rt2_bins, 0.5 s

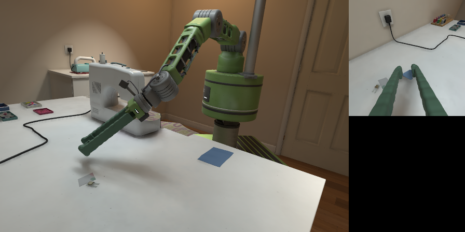R 735 616 67, 77 8 -64, 14 -99 4, 35. Camera 530 1309 386, -11 -95 -29, -99 9 7

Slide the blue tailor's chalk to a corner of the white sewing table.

0 56 137 141 108 156 187 205
